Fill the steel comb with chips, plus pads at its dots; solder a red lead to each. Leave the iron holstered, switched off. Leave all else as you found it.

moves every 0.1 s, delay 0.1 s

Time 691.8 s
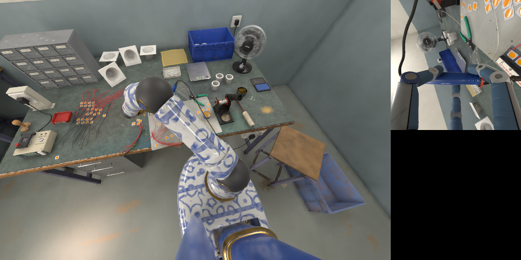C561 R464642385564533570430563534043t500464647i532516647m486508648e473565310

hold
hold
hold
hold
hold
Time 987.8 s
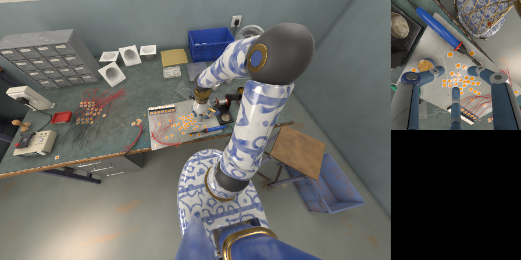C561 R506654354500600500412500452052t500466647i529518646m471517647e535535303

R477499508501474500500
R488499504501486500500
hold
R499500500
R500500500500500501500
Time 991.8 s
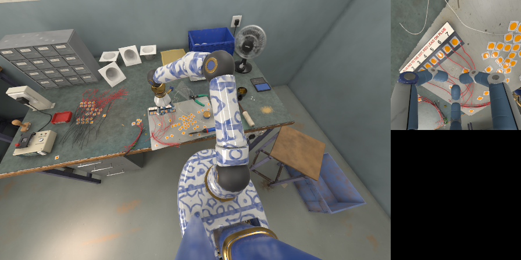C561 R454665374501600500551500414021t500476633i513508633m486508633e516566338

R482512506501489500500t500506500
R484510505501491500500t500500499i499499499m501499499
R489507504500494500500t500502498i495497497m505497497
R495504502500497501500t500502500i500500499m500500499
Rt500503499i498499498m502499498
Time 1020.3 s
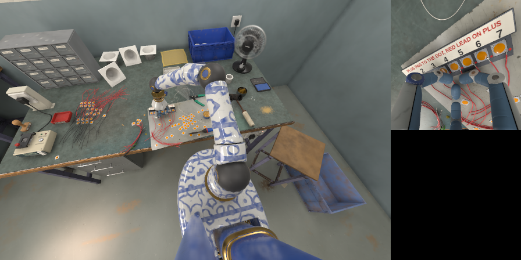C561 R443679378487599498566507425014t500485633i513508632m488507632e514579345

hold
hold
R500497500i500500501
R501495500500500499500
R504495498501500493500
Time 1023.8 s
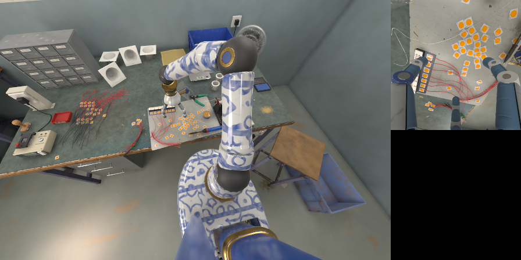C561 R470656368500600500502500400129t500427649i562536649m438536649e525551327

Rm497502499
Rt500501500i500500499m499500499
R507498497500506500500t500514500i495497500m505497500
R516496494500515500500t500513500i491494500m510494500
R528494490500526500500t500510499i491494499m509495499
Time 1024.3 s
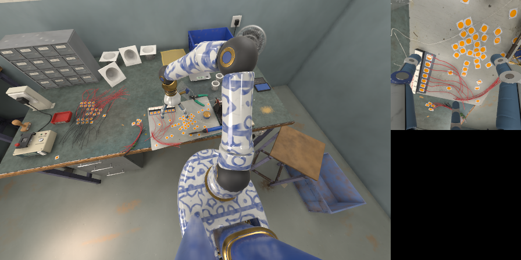C561 R471656367500600500500500400141t500423647i568540647m431540647e526550326

R537493486500535500500t500506499i491495499m509495499
R542493484500539500500i491495500m509495500
R544494484499540499500t500504500i489494500m510494500
R544496485499541499500t500505500i489494500m510494500
R543498485499541500500t500507500i490494500m510494500
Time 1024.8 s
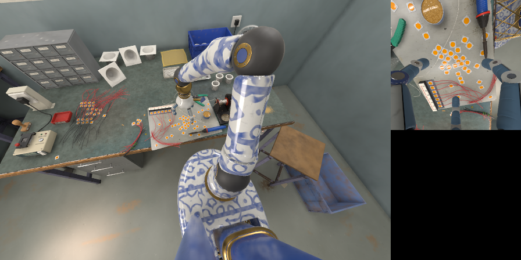C561 R489653360500600501443500418109t500436647i553530647m447531647e531539312

R543499485500540500500t500508500i490494500m510494500
R542500485499540499500t500508500i490494500m510494500
R542502484499540499500t500508500i490494500m510494500
R543503484499540500500t500508500i490494500m511494500
R545509485499539501500t500509500i495498500m505498500
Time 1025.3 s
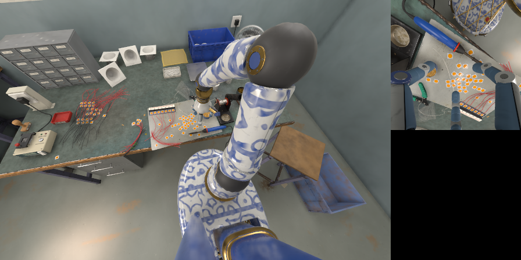C561 R511653352500600500403500478077t500447647i538521647m462522647e533533298

R545518486498536503500t500512500i495498500m505498500
R533527490498525503500t500512500m503498500
R514531495499511502500t500504499i492495498m508495498
R502524499t500501500i499499500m501499500
Rt500502500i498499500m502499500
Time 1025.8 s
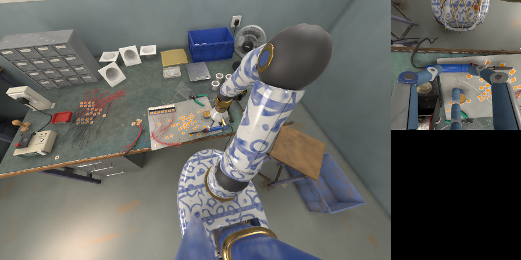C561 R529663346495600499404496528054t500463646i529517646m471517646e538534300

Rt500513497i488493495m513493495
R499499500t500502500i502501500m498501500
R499500500t500499501
hold
hold
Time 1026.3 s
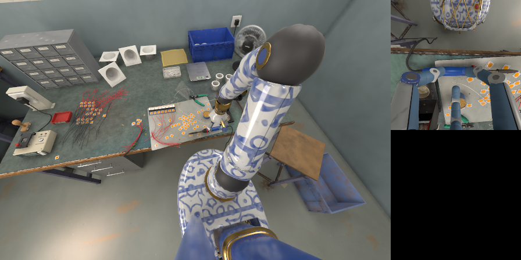C561 R529666346495600499404496528047t500467646i526515645m474515646e539535302

hold
R501512500
R501524499
R501524499
R500515499
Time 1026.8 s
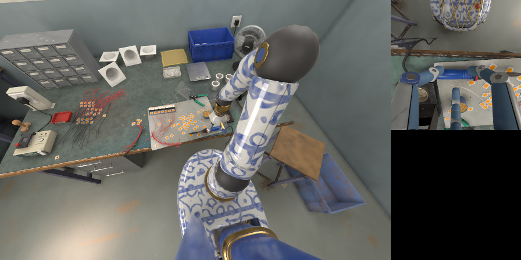C561 R529670346495600499404496528053t500465647i530517646m470517646e540537307

R500509499
R500506500
hold
R500500500
hold
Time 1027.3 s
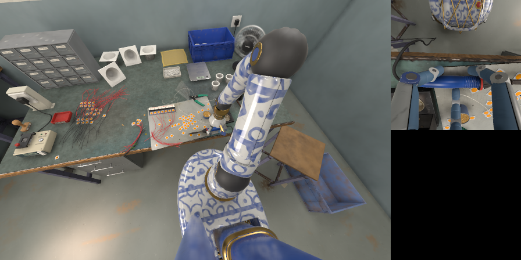C561 R529676346495600499404496528053t500465647i530517646m470517646e540540312

hold
Rm509495500
Rm508495502
Rm510494501
Rm511493499
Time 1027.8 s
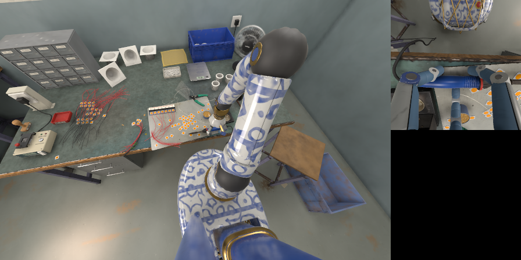C561 R529676346496600499404496528049t500465647i530517646m475514647e540540312

Rm513493497
Rm513492496
Rm514492495
Rm515492494
Ri497502500m513493494
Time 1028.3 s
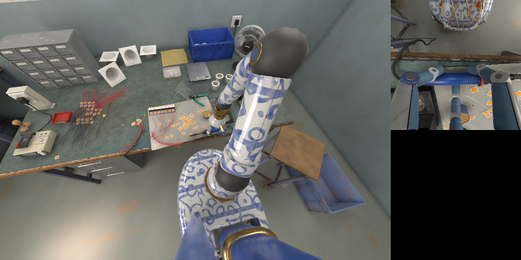C561 R529676346496600499404496528043t500464647i532516646m486508647e540540311

Rt500502499i496503500
hold
hold
hold
hold
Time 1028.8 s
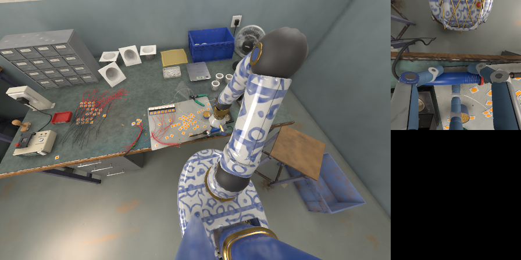C561 R529676346495600499404496528043t500464647i533515647m487508647e540540311

hold
hold
hold
R500498500
R500495500
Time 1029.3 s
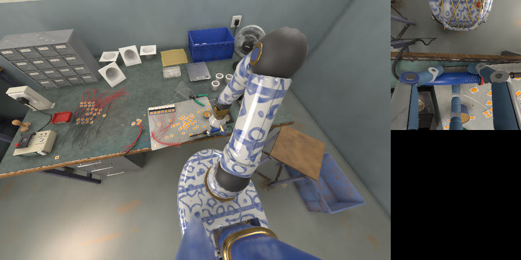C561 R529676346495600499404496528043t500464647i533515647m487508647e540540311

R500492500
R500490500
R500493500
hold
hold
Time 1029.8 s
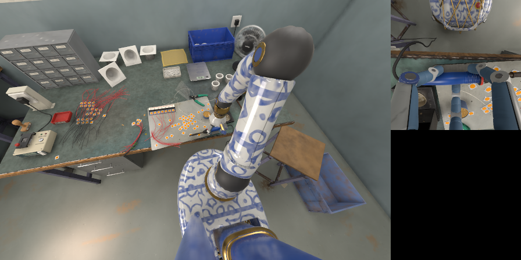C561 R529672346496600499404496528043t500464647i533515647m487508647e540538308

hold
hold
R500489500499502499500
R500476500499504497500
R500464500498509494500
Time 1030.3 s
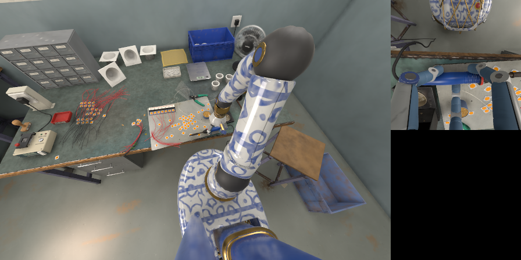C561 R529671346496600499404496529043t500464647i533515647m487508647e539537307

R500459502497514490500
R500461504496518487500
R501467504495520486500
R502474504494522485500
R503478505493522486500
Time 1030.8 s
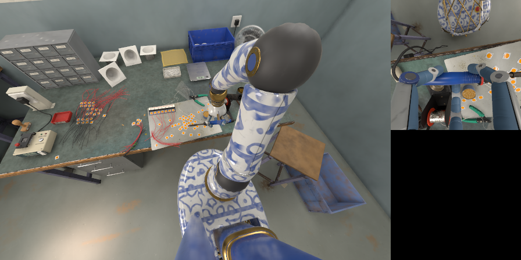C561 R530652347512599492416515552043t500464646i533515647m487508647e531532296

R503481505493522487500
R503483505493522487500
R503486504493522487500e499509523
R503489504494522487500
R503492504494521487500
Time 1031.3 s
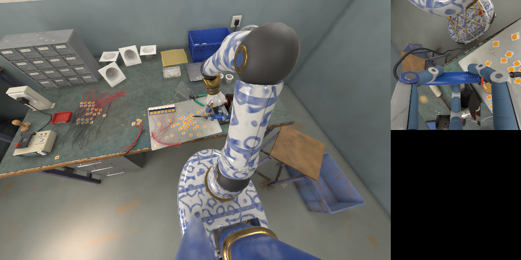C561 R531642348528592472448539576043t500464646i533515647m487508647e529535303

R502493505495520486500
R503494505494520486500
R504494504494520487500
R503495504493520487500
R502498503493519488500
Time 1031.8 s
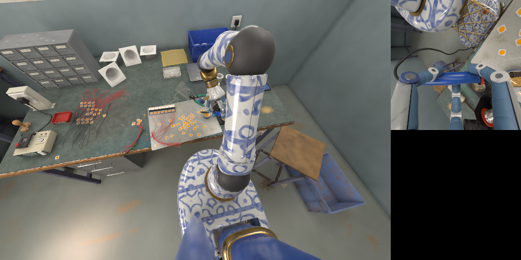C561 R533638350534580451490555583043t500464646i533515647m487508647e527542316

R501507502495514491500
R502515500497509494500
R501512499
R500505500
R499500500500500500500
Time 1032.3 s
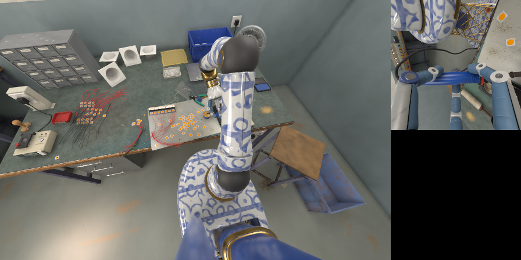C561 R534641350533571438516561578043t500464646i533515647m487508647e525549325

hold
hold
hold
hold
hold
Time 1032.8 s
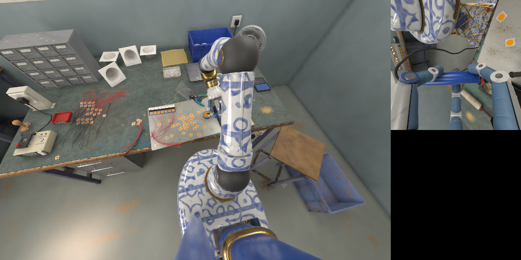C561 R534641351533571437517561578043t500464646i533515647m487508647e525549325

hold
hold
hold
hold
hold
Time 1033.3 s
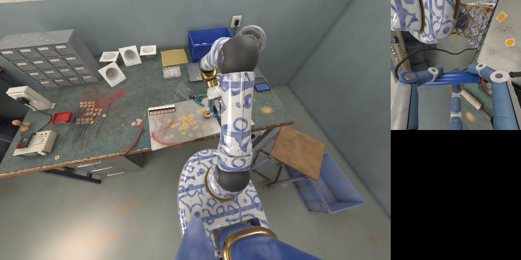C561 R534641351533571437517561578043t500464646i533515647m487508647e525549325

R500502500
R500504500
R500505500
R500504500
hold
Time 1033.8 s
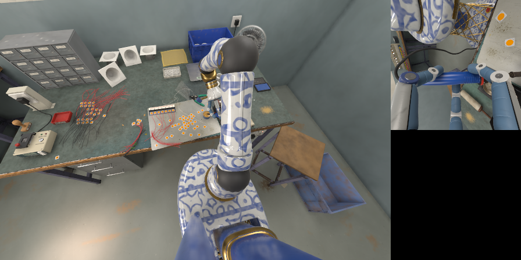C561 R534643350533571437517561578043t500464646i533515647m487508647e525550326

hold
hold
hold
hold
hold
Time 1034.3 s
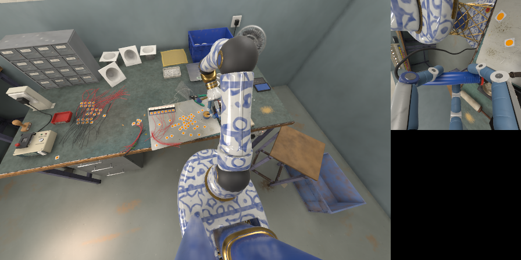C561 R534643351533571438517561578043t500464646i533515647m487508647e525550326

hold
hold
R500500500
hold
hold
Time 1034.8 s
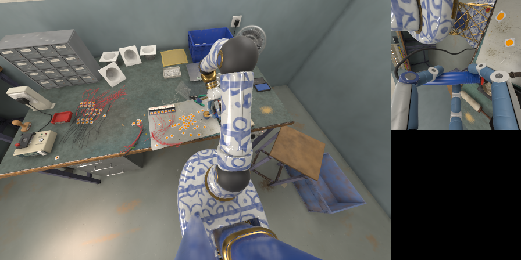C561 R534643351533571438517561578043t500464646i533515647m487508647e525550326

hold
hold
hold
hold
hold
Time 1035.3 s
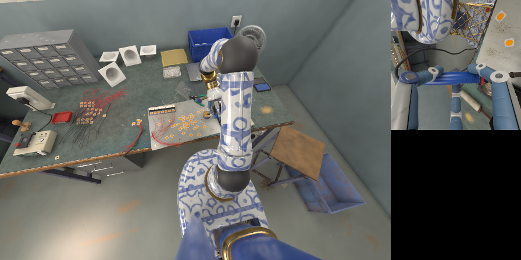C561 R534644351533571438517561578043t500464646i533515647m487508647e525550326

hold
hold
R501493498
R504488494
R511490483
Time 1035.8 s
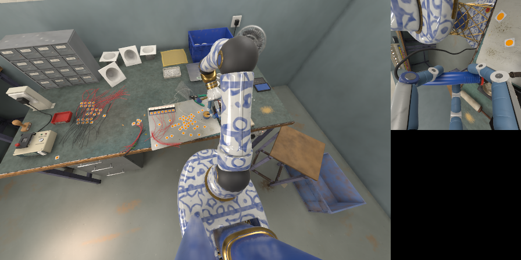C561 R534643350533571437517561578043t500464646i533515647m487508647e525550325

R518497473
R520505469
R518512471
R512516480
R507517489
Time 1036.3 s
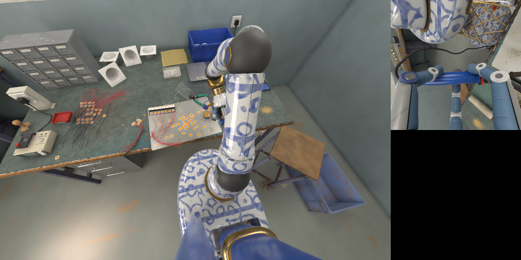C561 R542643338533571438516561578043t500464646i533515647m487508647e528543318

R503511496
hold
R500500500
hold
hold
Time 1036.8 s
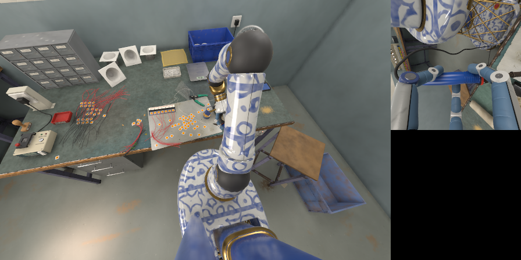C561 R543648335533571437517561578043t500464646i533515647m487508647e529544319

hold
hold
hold
hold
hold
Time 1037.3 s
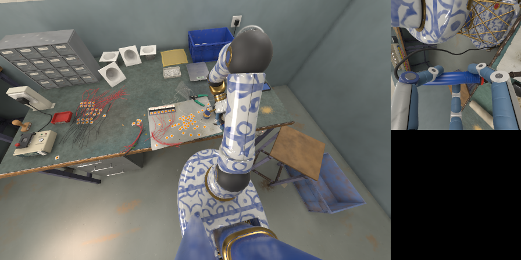C561 R543648335533571437517561578043t500464646i533515647m487508647e528544319

hold
hold
hold
hold
hold
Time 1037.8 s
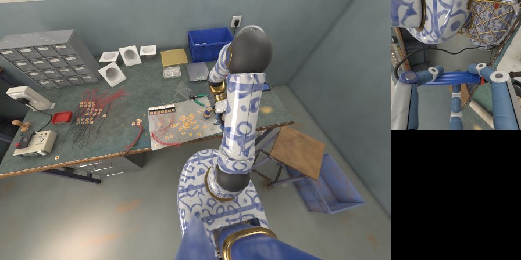C561 R543648335533571437517561578043t500464646i533515647m487508647e528544319

R499502501
R498503502
R498504502
R499503501
R500502500
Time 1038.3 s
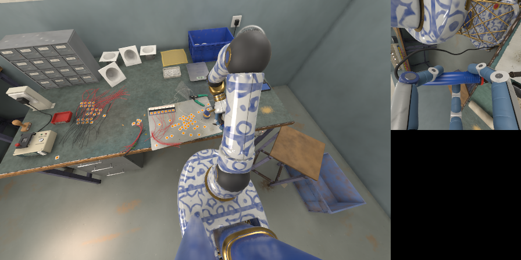C561 R543649335533571437517561578043t500464646i533515647m487508647e528545320

hold
hold
hold
hold
hold
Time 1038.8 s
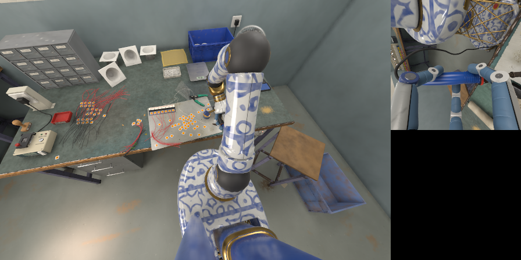C561 R543650336533571437517561578043t500464646i533515647m487508647e528545320

hold
hold
hold
hold
hold
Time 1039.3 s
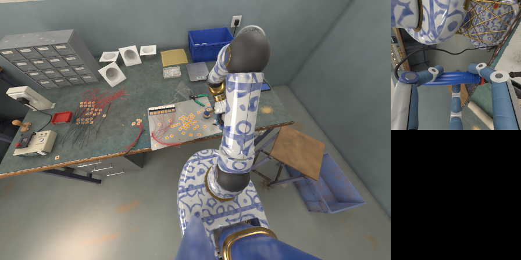C561 R543650336533571437517561578043t500464646i533515647m487508647e528545320

hold
hold
hold
hold
hold
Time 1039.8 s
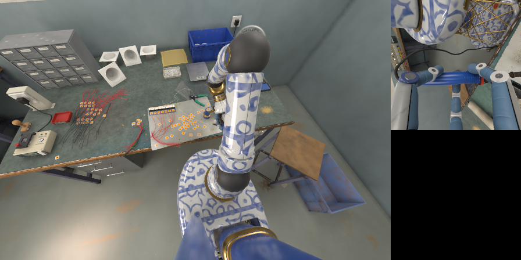C561 R543650336533571437517561578043t500464646i533515647m487508647e528545320

hold
hold
hold
hold
hold
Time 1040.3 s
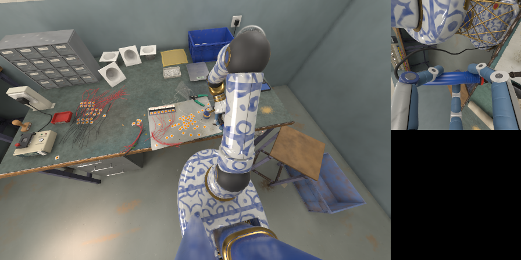C561 R543650336533571437517561578043t500464646i533515647m487508647e528545320

hold
hold
hold
hold
hold
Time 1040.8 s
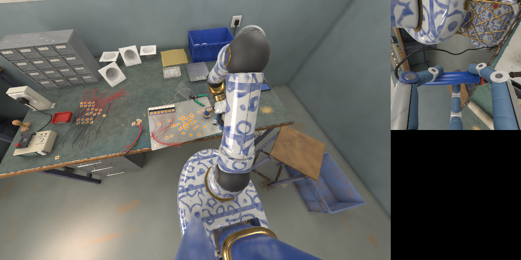C561 R543650336533571437517561578043t500464646i533515647m487508647e528545320

R500500500
hold
hold
hold
hold
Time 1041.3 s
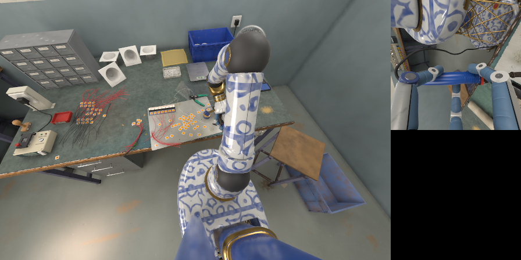C561 R543650336533571438517561578043t500464646i533515647m487508647e528545320

hold
hold
hold
hold
hold
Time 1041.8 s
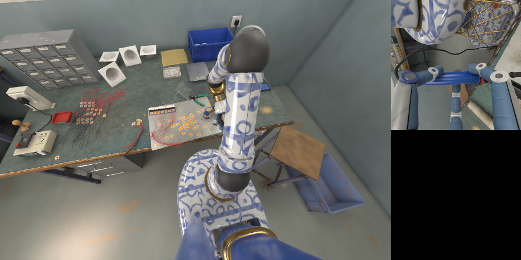C561 R543650336533571438517561578043t500464646i533515647m487508647e528545320

hold
hold
hold
hold
hold
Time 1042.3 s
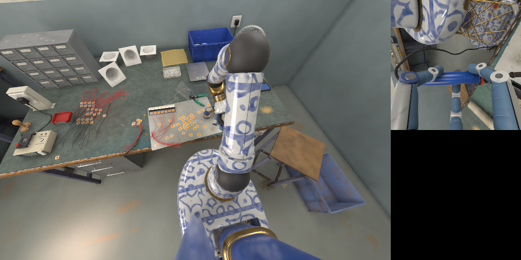C561 R543650336533571438517561578043t500464646i533515647m487508647e528545320

hold
hold
hold
hold
hold
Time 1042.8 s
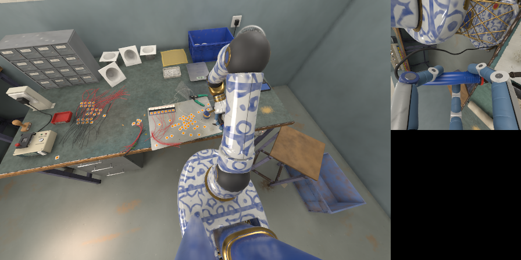C561 R543650336533571438517561578043t500464646i533515647m487508647e528545320

R500488501502495502500
R498477504504489503500
R486474514503484502500
R472479526500481500500
R464484535498480498500
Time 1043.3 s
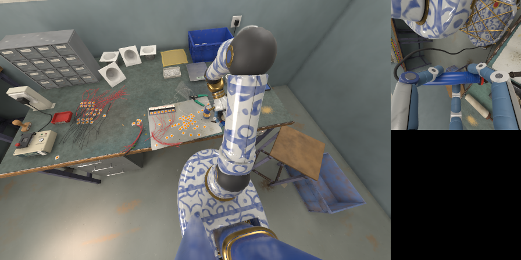C561 R541643338538574445504558581043t500464646i533515647m487508647e527541314

R462488535498482497500
R462493535498483498500
R462497536499483499500
R462502536500482500500
R462507535501481502500e482519516
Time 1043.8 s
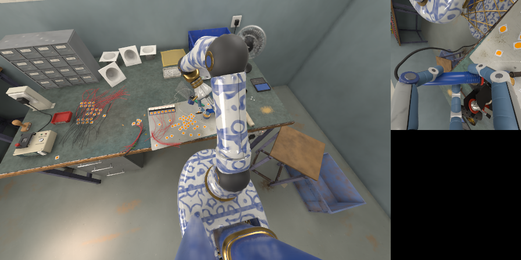C561 R522637357557571459480561577043t500464646i533515647m487508647e516548322

R463512534502481503500e484520515
R465516533502481504500
R463518532501482504500
R463517530501484502500
R468514525501487499500
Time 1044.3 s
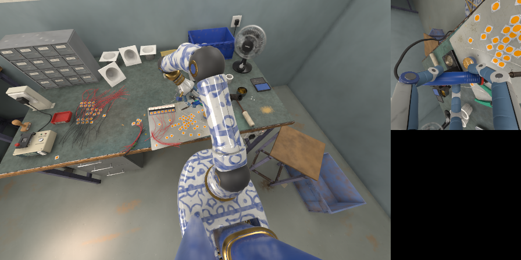C561 R505642374563574478455558568043t500464646i533515647m487508647e506559330

R475510518500491496500
R486505510500495497500
hold
hold
hold
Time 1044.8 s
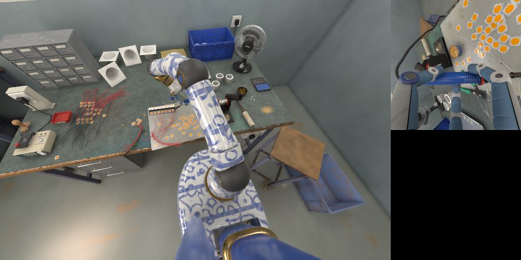C561 R493647384568573488446560560043t500464646i533515647m487508647e498568333

R500500500
hold
R500500500500500499500
hold
hold
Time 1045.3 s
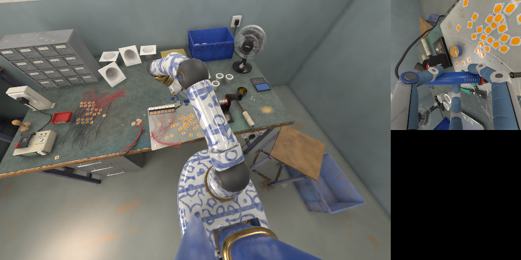C561 R493647384568573489446559560043t500464646i533515647m487508647e497568334

hold
R500502499
R500505499
hold
hold
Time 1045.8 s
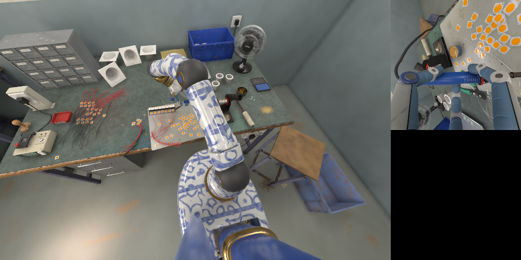C561 R493648384568572489446560560043t500464646i533515647m487508647e497569334

hold
hold
hold
hold
hold
